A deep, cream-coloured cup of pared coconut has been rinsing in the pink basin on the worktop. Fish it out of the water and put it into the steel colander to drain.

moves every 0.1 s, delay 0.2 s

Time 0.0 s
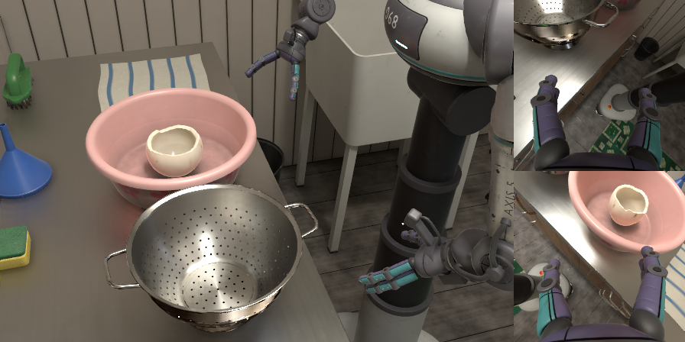C538 R508629481449564443415472545083t500450596i508549597m492549597e524552530 L544629368447566553564489576083t500550596i508451597m492451597e561546357

hold
L499494501500499500500t500496500i500504500m500504500
L497485503500497499500t500493500i500507500m500507500
L490478511500494497500t500490500i500510500m500510500
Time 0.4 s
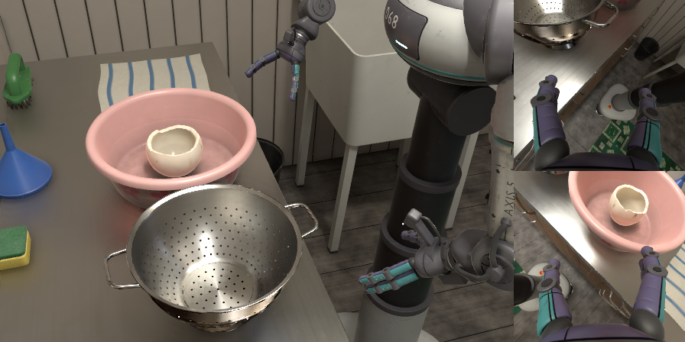C538 R508629481449564443415472545083t500450596i508549597m492549597e524552530 L544628368447566553563489577083t500549596i508452597m492452597e561546357

L480474523501491496500t500490500i500510500m500510500
L472476533501490496500t500491500i500511500m500511500
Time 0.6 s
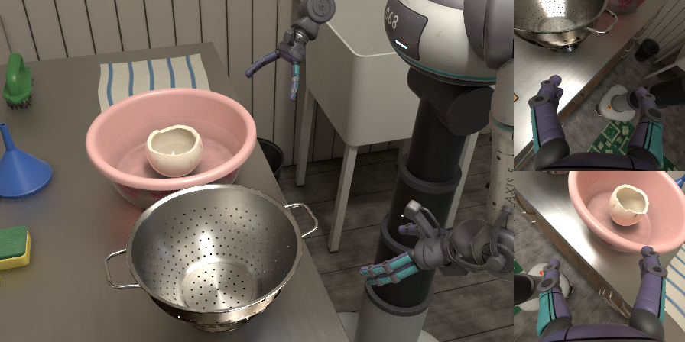C538 R508629481449564443415472545083t500450596i508549597m492549597e524552530 L542624370446567551560488579074t500543596i508458597m492458597e560541361

L468481539501489496500t500493500i500511500m500511500
L466487543501488495500t500494500i500511500m500511500
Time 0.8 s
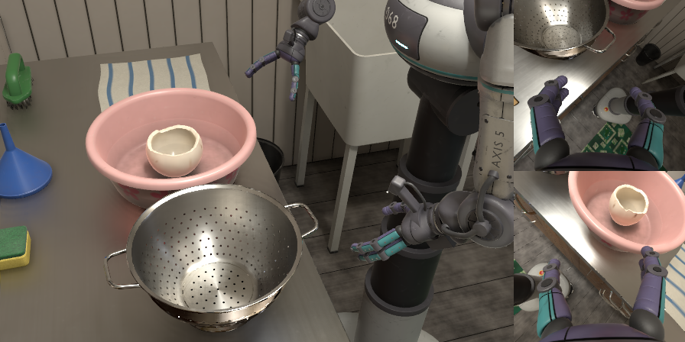C538 R508629481449564443415472545083t500450596i508549597m492549597e524552530 L538619375445568548555486582064t500538596i508463597m492463597e559538364

L465492544501488495500t500495500i500504500m500504500
L465496544501488495500t500494500i500504500m500504500
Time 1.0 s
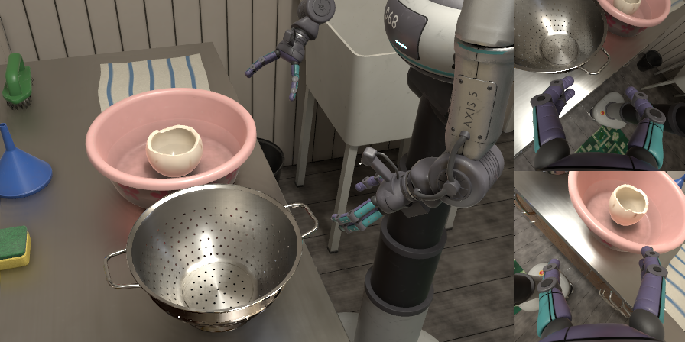C538 R508629481449564443415472545083t500450596i508549597m492549597e524552530 L529616386443570543546484587051t500533596i508471597m492471597e556530376

L465499544501488495500i500500499m500500499
L464501544501487496500t500495500i500508499m500508499
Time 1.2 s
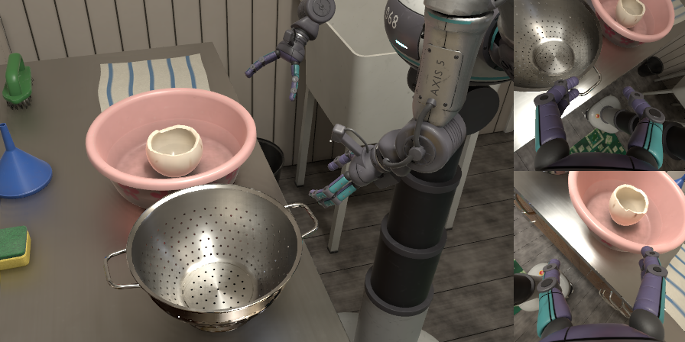C538 R508629481449564443415472545083t500450596i508549597m492549597e524552530 L521615395442572538537481591046t500530596i508473597m492473597e552529384

L464503544501487496500t500502500i500502500m500502500
L464505544501488496500t500500499
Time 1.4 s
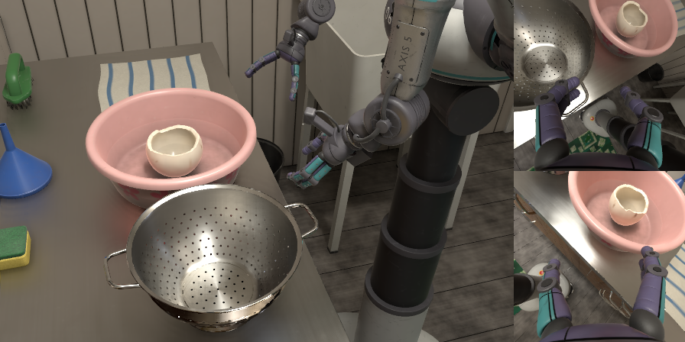C538 R508629481449564443415473545083t500450596i508549597m492549597e524552530 L515615402442574535531480593043t500528596i508474597m492474597e551528389

L464507544501488495500t500497499i500501500m500501500
L464509543501487495500t500497500i500499500m500499500e489515531
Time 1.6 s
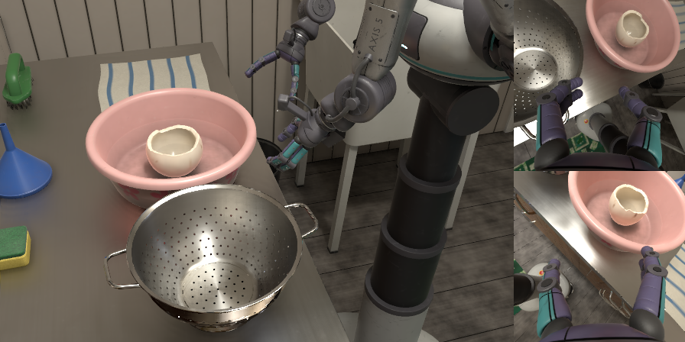C538 R508629481449564443415473545083t500450596i508549597m492549597e524552530 L505616414441576529519479596041t500528596i508476597m492476597e546530403

L464510542500487496500t500498500e488520527
L470510535501490496500e490520524
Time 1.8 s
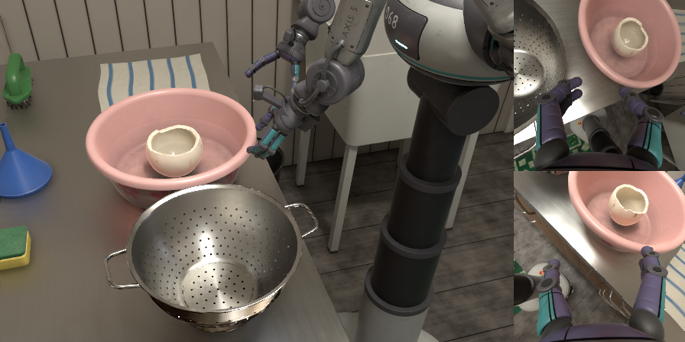C538 R508629481449564443415473545083t500450596i508549597m492549597e524552530 L498618423442578523509478597038t500526596i508477597m492477597e544533410

L479508524501493497500e493516516
L485507516500495499500e493513506
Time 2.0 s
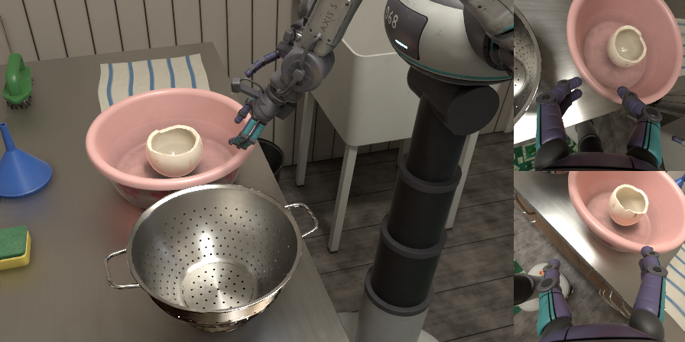C538 R508629481449564443415472545083t500450596i508549597m492549597e524552530 L491621431443580519501477597038t500525596i508476597m492476597e542538415

L487506513500496499500e492513500
L487506513501495499500e492514499
